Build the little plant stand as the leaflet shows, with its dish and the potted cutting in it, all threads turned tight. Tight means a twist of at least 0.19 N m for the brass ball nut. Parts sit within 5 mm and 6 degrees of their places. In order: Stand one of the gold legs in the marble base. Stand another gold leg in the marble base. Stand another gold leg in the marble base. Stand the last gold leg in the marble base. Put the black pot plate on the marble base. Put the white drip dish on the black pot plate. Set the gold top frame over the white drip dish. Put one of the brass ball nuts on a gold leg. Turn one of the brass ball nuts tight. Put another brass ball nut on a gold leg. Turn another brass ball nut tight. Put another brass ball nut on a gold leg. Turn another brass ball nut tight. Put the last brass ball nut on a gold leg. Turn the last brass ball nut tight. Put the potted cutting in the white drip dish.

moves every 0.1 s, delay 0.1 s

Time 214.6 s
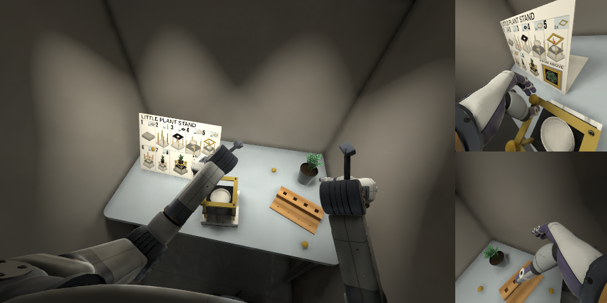C548 R587621329506576564600500490096t515488623i521606624m504606625r487607622l472604602e575634236 L478659362500600500575500434029t515475624i524432625m507431625r490460566l478461559e445629282

L500500499500501500500t500499500i500502500m500502500
L500500499500509500500t501492498i499503499m499503499r500500499l501499499
L500500500500519500500t502482494i498508498m499508497r500500497l501499498
L499501500500533500500t503475490i498512496m499512495l501500497e462499495
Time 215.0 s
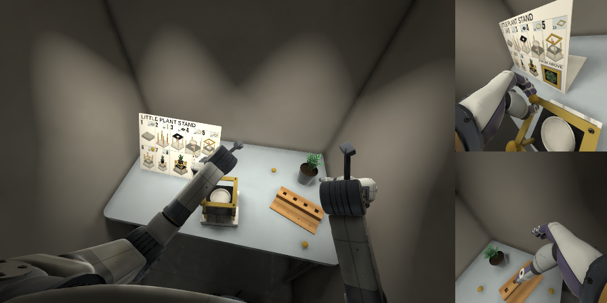C548 R586621329506577564600500490096t515488623i521606624m504606625r487607622l472604602e574634235 L478659361500600500572500430020t515470624i524435625m506435625r490460566l479461559e443629281

L499500500500545500500t502477492m500510496r500500497l501500497
L498500500500551500500i499512496m500510496r500500497
L499500501500552500500t501480493i499511497r500500497l500500498
L500500501500552499500t501481493i499510497m500509496r500500497l500500498e445477508
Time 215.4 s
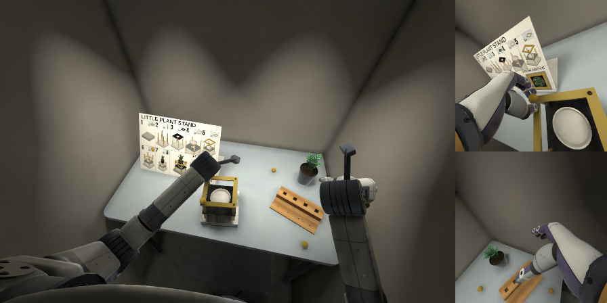C548 R587621329506576564600500490096t515488623i521606624m504606625r487607622l472604602e575634236 L478659361499600500511500401016t516468624i524436625m506437624r490460561l479461556e419626280

L500500500500552499500t500483494i498509497m500507497l500500498
L499500500500553499500t500485496i498508498r500499497l500499498
L499500500500552499500t500487496i499507498m500506498l500499498
L499500501499551499500
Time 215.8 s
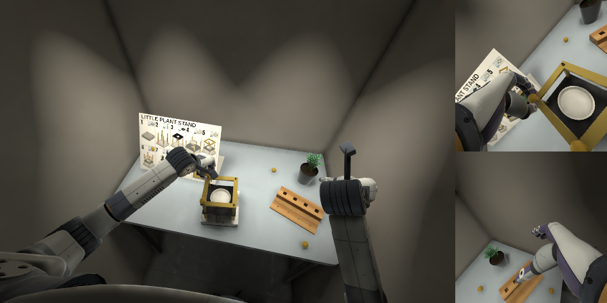C548 R587621329506576564600500490096t515488623i521606624m504606625r487607622l472604602e575634235 L478659361499600500440499420017t515468624i523436625m506436624r490460558l479460553e402613287

L500500501499550499500t501488496m500506498r500499499l500499499
L500500501500550499500t500489497i499506498m500505498l500499499
L500500501500550499500r499499499
L500500501499550499500r499499499
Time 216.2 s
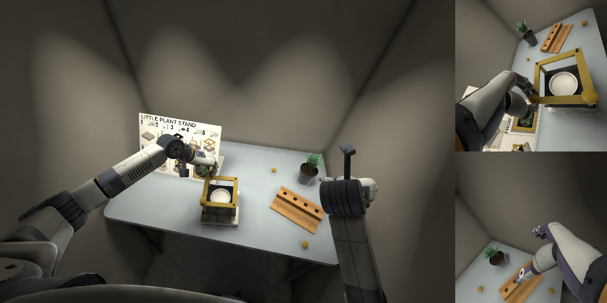C548 R586621329506576564600500490096t515488623i521606624m504606625r487607622l472604602e575634236 L478659361499600500404499472017t515468624i524436625m506436625r490459557l478459552e401605296

L501500501499552500500t501488496
L501500501500552500500m500506498r500499499
L501500500500552500500
L501500500500552500500t501486496i499507498m499507498e543480531
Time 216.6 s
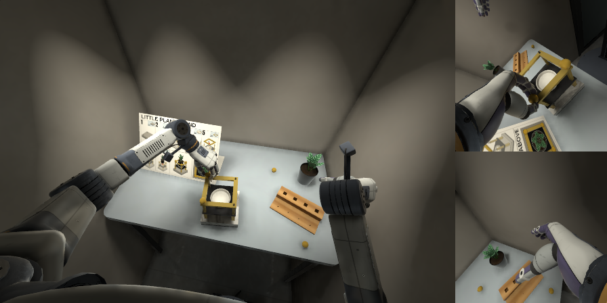C548 R586621329506577564600500490096t515488623i521606624m504606625r487607622l472604602e575634235 L478659362500600500410500544017t515468624i524436625m507436625r490458556l478459551e414601309

L501500500500552500500t501485495i498508498m499507497r500499500
L500500500500552501500t501484495
L500500500500552501500t501485495
L500500500500545501500m500506498
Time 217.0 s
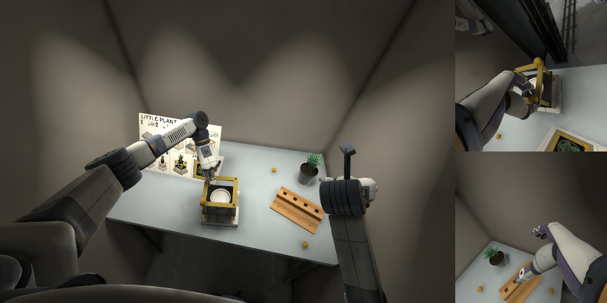C548 R586621329506577564600500490096t515488623i521606624m504606625r487607622l472604602e575634235 L478659361501600500466500594017t515468624i523436625m506437624r490457556l478459551e432594320

L500500500500536501500
L500500500500522501500
L500500500500509501500
Lt501486496i499507498
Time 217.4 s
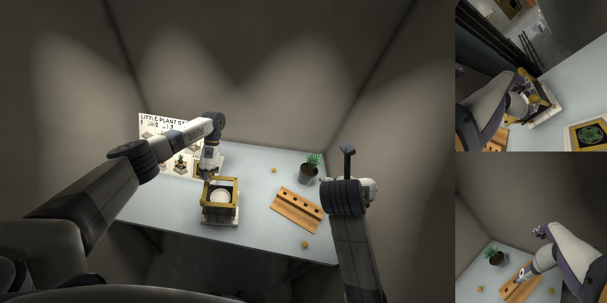C548 R586621329506577564600500490096t515488623i521606624m504606625r487607622l472604602e574634235 L478659362500600500517500598017t515468624i523436625m506436625r490457556l478459551e442590323

hold
Lt501488497i500506498m500505498
L500500500501497500500t500495499i500503499m500502499
L500500500501493500500t500501500i500499500m500499500
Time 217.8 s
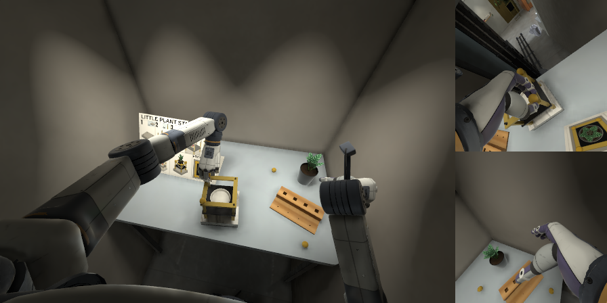C548 R586621329506577564600500490096t515488623i521606624m504606625r487607622l472604602e574634235 L478659362500600500519500598017t515468624i524436625m506436625r490457556l478459551e443590323

L499500500500482500500t500503500i499497500m500497500
L499500500500471500500t500504500i499496500m500496500e483503497
L499500500500460500500
L500500500500452499500t500502500r500501502l500501501
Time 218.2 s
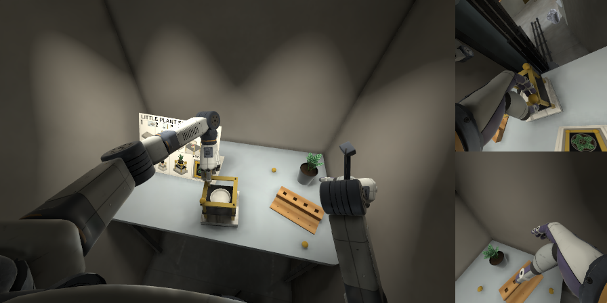C548 R586621329506576564600500490096t515488623i521606624m504606625r487607622l472604602e574634235 L478659362499600501487499599025t514472624i523433625m506433625r490457556l478459551e438591322

L499501499500447499500t501502500i501499500r500502503l500501503
L498500499500447499500t501502500m500499500r500503504e451516476
L499500499500447499500r500501506l501501506
L500499500500446499500r500500504
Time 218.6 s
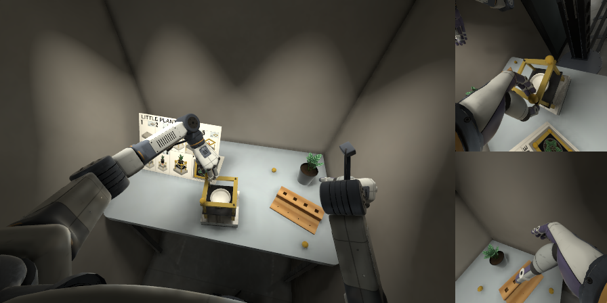C548 R587621329506576564600500490096t515488623i521606624m504606625r487607622l472604602e575634235 L478659362499600500422500562028t515474624i524431625m506431625r490460560l478460554e421598315

L500500500501446500500t500501500m501500500r500500502
L500500499501446500500r500500502l500500502
L500500499501448499500r500500502
L500499499501452499500r500500502e479509473
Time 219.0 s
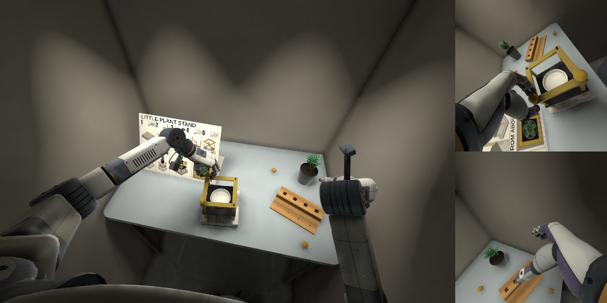C548 R587621329506576564600500490096t515488623i521606624m504606625r487607622l472604602e575634235 L477659362499600499402499480029t515475624i524431625m507431625r490459564l478460559e401603299

L501499499501454499500
L502500499501454499500
L502500500501453500500r500500501
L501500500501451501500
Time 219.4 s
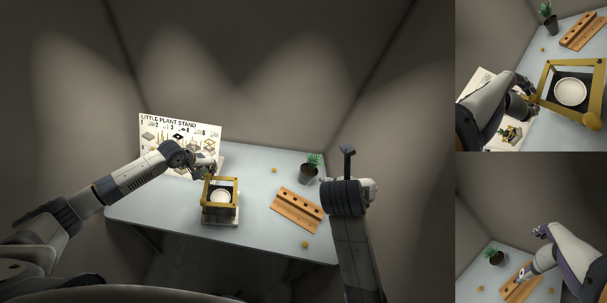C548 R587621329506576564600500490096t515488623i521606624m504606625r487607622l472604602e575634235 L478659361500600499437500423029t515475624i524431625m507431625r490459566l478460559e399610289

L501500500501448501500
L501500501501446500500
L501500501501446501500
L501500500500446501500
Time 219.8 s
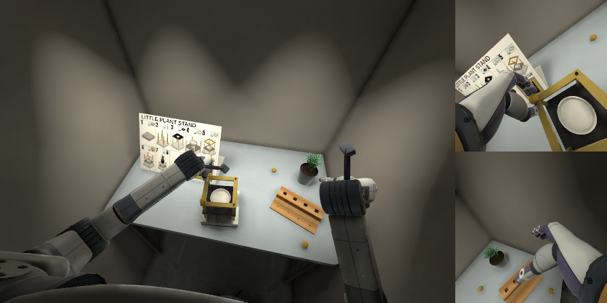C548 R587621329506576564600500490096t515488623i521606624m504606625r487607622l472604602e575634236 L478659362501600500508500400029t515475624i524431625m507431625r490459566l478460559e416623283

L501500500500448501500
L501500500500456502500
L501500499499468502500
L501500499499484501500
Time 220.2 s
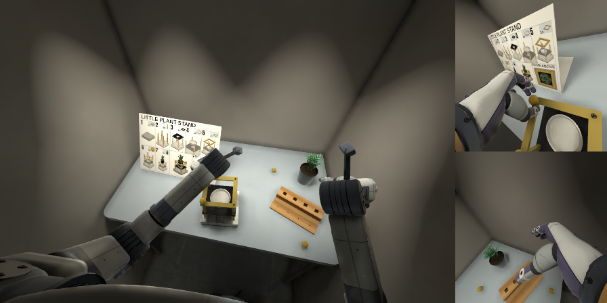C548 R586621329506577564600500490096t515488623i521606624m504606625r487607622l472604602e574634235 L478659361501600500566500425029t515475624i524431625m507431625r490459566l478460559e436628284

L500500500500495501500
hold
hold
L501500499t500496500i500504500m500504500
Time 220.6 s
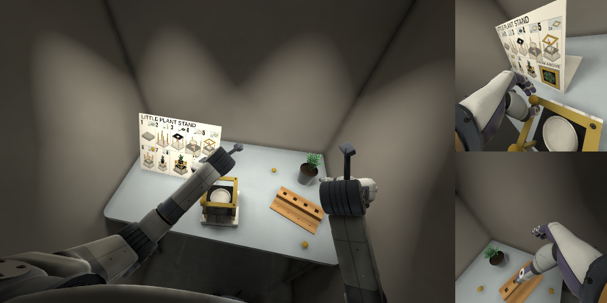C548 R587621329506576564600500490096t515488623i521606624m504606625r487607622l472604602e575634235 L478659361500600500569500428029t515475624i524431625m507431625r490459566l478460559e439628284

L501500499
L500500499i500504500m500504500
L499500499500501500500t500497500i500503500m500503500
L499500500500509500500t500496499
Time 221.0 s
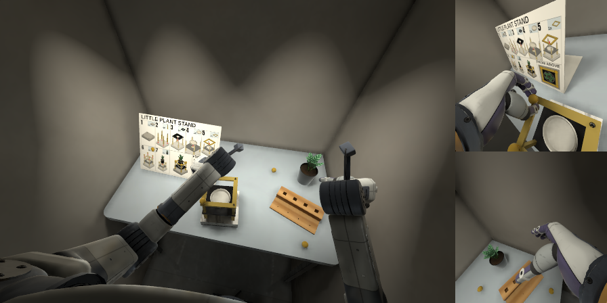C548 R586621329506577564600500490096t515488623i521606624m504606625r487607622l472604602e574634235 L478659361500600500569500428022t515472624i524435625m507435625r490459566l478460559e438628284

L500500500500519500500t502483495i499508498m499508497r500500497l501500498e477498499
L500500500500534500500t503471489i498514495m499513494
L499500500500546500500t502474490r500500497l501500497
L499499500500551500500t501476491m500512495r500500497e444483500
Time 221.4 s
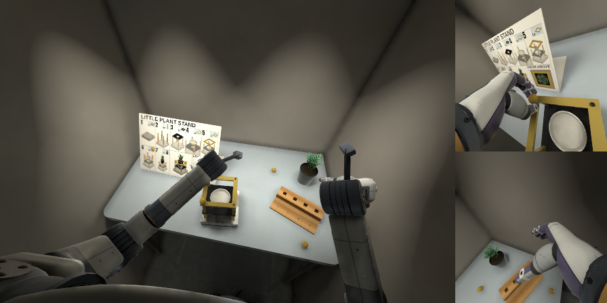C548 R586621329506576564600500490096t515488623i521606624m504606625r487607622l472604602e574634235 L478659361499600500530500405016t517468623i524437625m506437624r490460563l479460557e424626283

L499499500500553499500t500479493i498512497m500511496r500500497l500500498
L500499500500553499500t500482494i498510497m500510497r500500497l500500498
L500500500500552499500t499484495i498509497m500508497r500500497l500500498
L499500500500551499500t499488496i498507497m500507497l500499498
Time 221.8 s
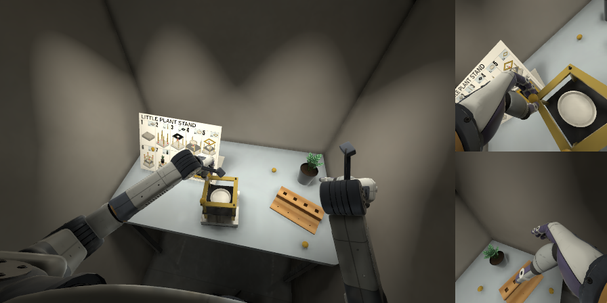C548 R587621329506576564600500490096t515488623i521606624m504606625r487607622l472604602e575634235 L478659361499600500464500407016t516468624i524437625m506437625r490460560l479460555e408618284

L499500500500548499500t498492497i499505498m500505498r500499497l500499498
L500500500500548499500t498493498i499505499m500504499l500499498e486467527
L500500501499547499500t498490498i499506499m500505498l500499498e494465533
L499500501499546499500t499487496i498507498m500507497r499499499
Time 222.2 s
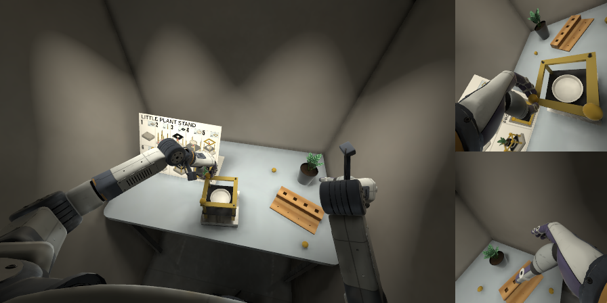C548 R587621329506576564600500490096t515488623i521606624m504606625r487607622l472604602e575634236 L478659361499600500408499461018t515469624i524437625m506437625r490459557l478459552e397601297

L499500501500547500500t500487496
L501500501500548500500t500489497i499506498m500506498r500499499
L501499501499550500500i499505498r500498499
L500500501499552500500
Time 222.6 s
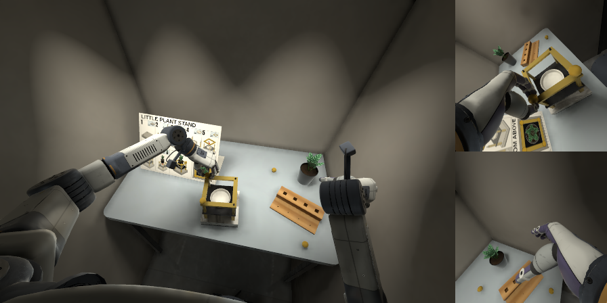C548 R586621329506577564600500490096t515488623i521606624m504606625r487607622l472604602e575634236 L478659361499600501402499520017t515469624i524437625m507437625r490458556l478458551e403598305

L501500501500553500500
L501499500500553500500e548485528
L501499500500553501500
L500499500500552501500
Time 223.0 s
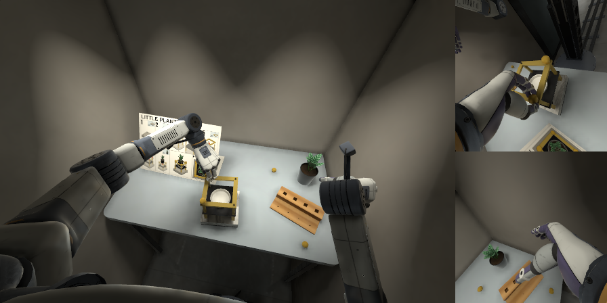C548 R586621329506577564600500490096t515488623i521606624m504606625r487607622l472604602e574634235 L478659361501600501451500587017t515469624i523437625m507437625r490457556l478458551e427593319

L501499500500553501500
L501499500500549501500
L500499500500541501500
L499499500500530501500
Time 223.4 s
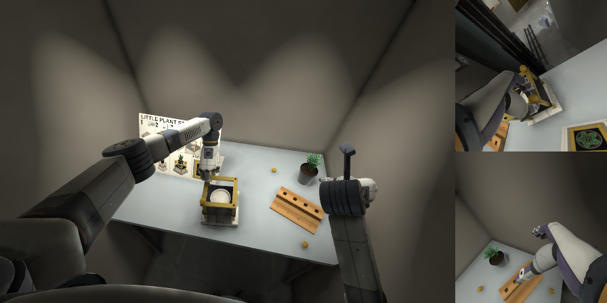C548 R586621329506577564600500490096t515488623i521606624m504606625r487607622l472604602e574634235 L478659361501600500519500598017t515469624i523437625m507437625r490457556l478458551e441589323

L500499500500516501500
hold
hold
L500499500501496501500t499490497i500505499m500505498
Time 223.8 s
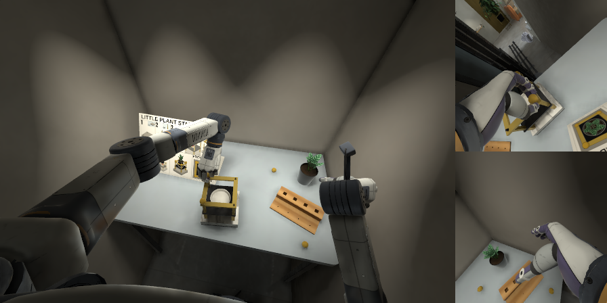C548 R586621329506577564600500490096t515488623i521606624m504606625r487607622l472604602e575634235 L478659361501600500533500594017t515469624i523437625m507437625r490457556l478458551e443588324

L500499500501491501500t499496499i500502500m500502499e496498501
L499499500500480500500t500501500i500499500m500499500
L499500500500470500500t501503500i499497500m500497500
L499500500500460500500t501504500i499496500m500496500
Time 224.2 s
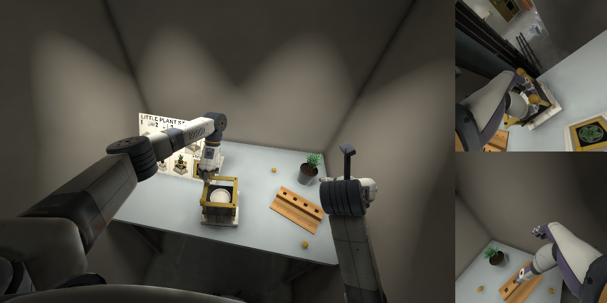C548 R586621329506577564600500490096t515488623i521606624m504606625r487607622l472604602e574634235 L478659362500600500513500599021t514471624i524436625m507435625r490457556l478458551e441588324

L499500500500452499500
L499500499500450499500m500497500r500502502l500501501e456511486
L499500499500449499500t500502500i501499500r500501504l500501503
L499500500500449499500i501499500r500502507l501503504
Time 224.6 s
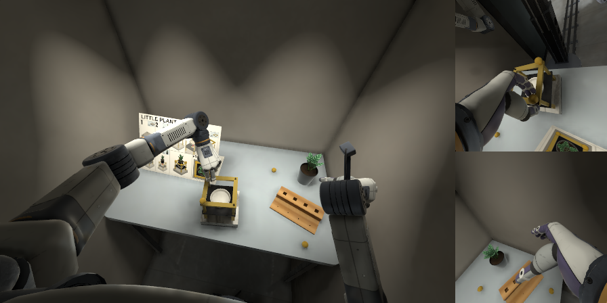C548 R587621329506576564600500490096t515488623i521606624m504606625r487607622l472604602e575634235 L478659361499600500439500580028t515474624i523432625m507431625r490458558l478459552e424594318

L499500500500448500500l501501505
L500500499500449500500i500499500r500500504e453508471
L500500499501449499500r500500502l500500503
L499500499501450499500r500500502
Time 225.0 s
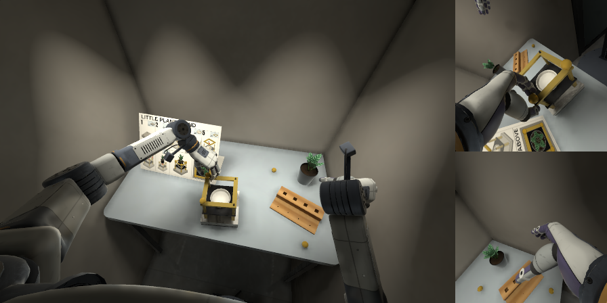C548 R586621329506577564600500490096t515488623i521606624m504606625r487607622l472604602e575634235 L478659361499600499403499526029t515475624i524431625m507431625r490459563l479461557e409597310

L500500499501450499500l500500502e470506472
L502500498501452499500r500501501e484520468
L503500499501452499500r500501501e501538461
L501500500501450500500e515545459
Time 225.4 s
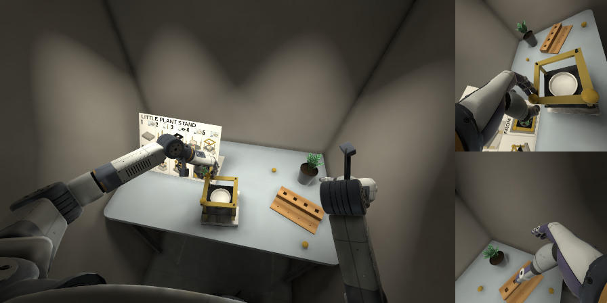C548 R587621329506576564600500490096t515488623i521606624m504606625r487607622l472604602e575634235 L478659361500600499410499456030t515475624i524431625m507431625r490460565l478461559e398601298

L500500500501449501500
L500500500501449501500
L500500500501449501500
L500501501501448501500
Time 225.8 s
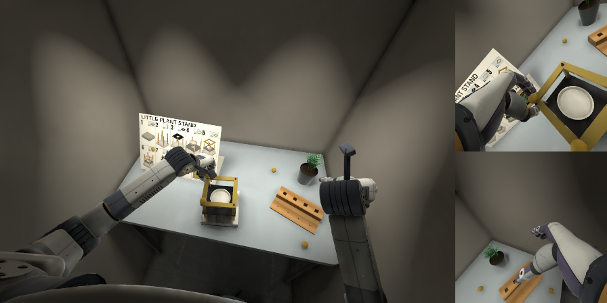C548 R587621329506576564600500490096t515488623i521606624m504606625r487607622l472604602e575634235 L478659361501600499463500407030t515475624i524431625m507431625r490460566l478461559e406617284

L501500501501448501500
L502500500500455501500
L502500499500465501500
L501500499500478502500
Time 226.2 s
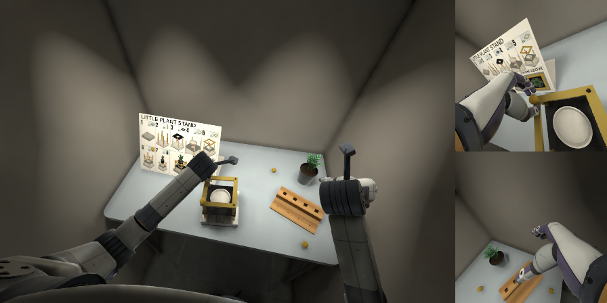C548 R586621329506577564600500490096t515488623i521606624m504606625r487607622l472604602e574634235 L478659361501600500531499405030t515475624i524431625m507431625r490460566l478461559e425628279

hold
hold
L500500500500500500500t500498500i500503500m500504500
L500500500t500496500i500504500m500505500
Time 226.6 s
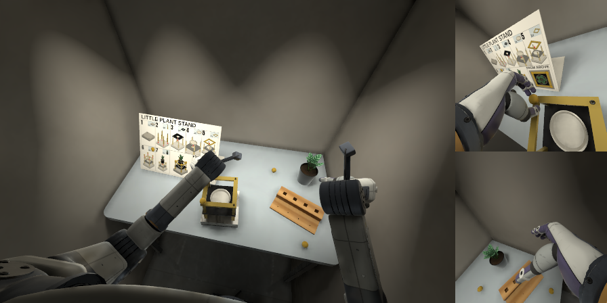C548 R587621329506577564600500490096t515488623i521606624m504606625r487607622l472604602e575634235 L478659361500600500544500410029t515475624i524432625m507432625r490460566l478461559e432629280

Li500504500m500505500
Lt500497500i500504500m500505500
L499500500t500497500i500504500m500505500
Lt500502500i500505500m500501500
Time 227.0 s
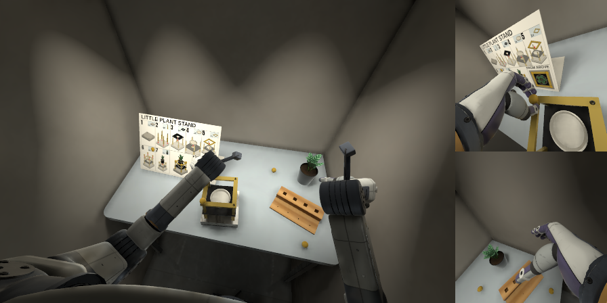C548 R586621329506577564600500490096t515488623i521606624m504606625r487607622l472604602e574634235 L478659361500600500544500410020t515472624i524436625m507437626r490460566l478461559e432629279

Lt500491498i499504499m499505498
Lt502477492i498510496m499511494r500500497l501500498
Lt503470489i498512495m499513494
Lt502476492i498511496m500510496r500500497l501500497
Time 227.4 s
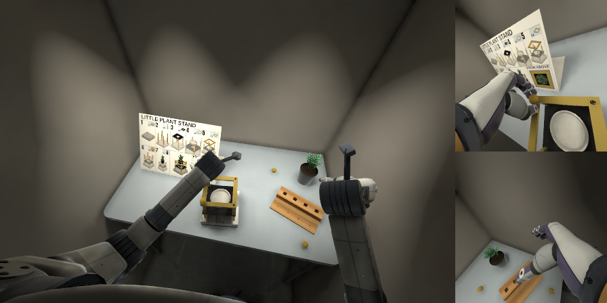C548 R586621329506577564600500490096t515488623i521606624m504606625r487607622l472604602e575634235 L478659361500600500544500410017t515470624i524437625m506439625r490460564l479461558e432629279

Lt502476492i498513496m500511496r500500497
Lt503476491m500512495r500500497l501500498
Lt503475490i498514495r500500497l500500498
Lt503474490m499512494r500500497l500500498
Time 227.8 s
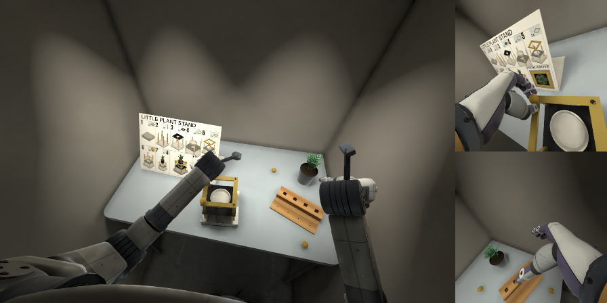C548 R586621329506576564600500490096t515488623i521606624m504606625r487607622l472604602e575634235 L478659361500600500544500410016t515469624i524437625m507439625r490460561l479461555e432629279

Ll500500498
Lt503473489i497515495m499513494r500499498l500499498
Lt503472488i497515494l500499498
Lt503471488r500499499
Li497516494r499499499l500499499
Lm499514494l502502504
Ll502501504
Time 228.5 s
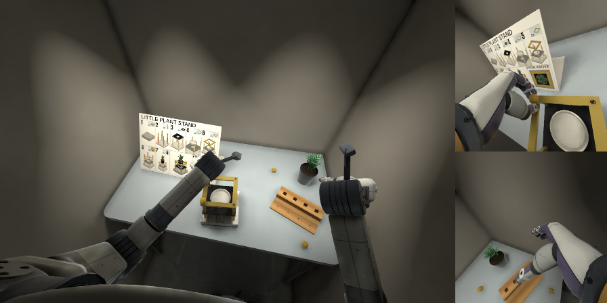C548 R586621329506577564600500490096t515488623i521606624m504606625r487607622l472604602e575634235 L478659361500600500544500410016t515469624i524437625m507439625r490459557l478459552e432629279

Ll501501504
Ll502502503
Ll502502503
Ll502502503
Ll502502503
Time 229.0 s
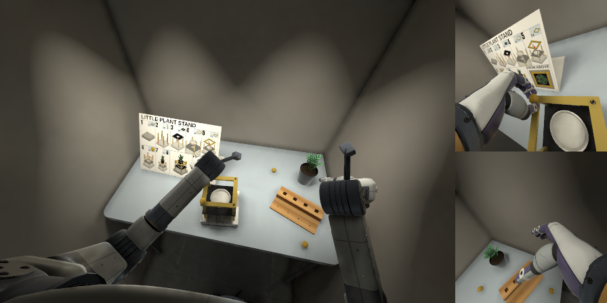C548 R586621329506577564600500490096t515488623i521606624m504606625r487607622l472604602e575634235 L478659361500600500543500410016t515469624i523437625m506440625r490459557l480463557e432629279

hold
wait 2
L500499500500509500500
L500500500500520500500
L499500500500535500500
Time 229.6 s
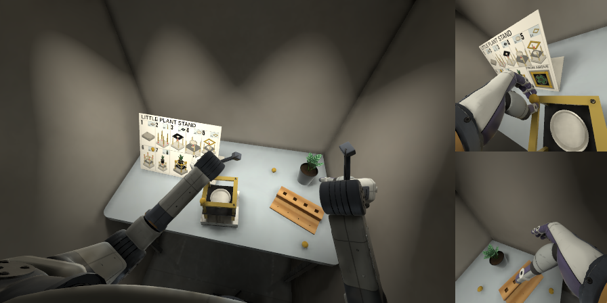C548 R586621329506577564600500490096t515488623i521606624m504606625r487607622l472604602e574634235 L478659361500600500539500408016t515469624i523437625m506440625r490459557l481465560e430629279

L499500500500547500500e449483505
L499500500500552500500
L499500499500553499500
L500500499500552499500
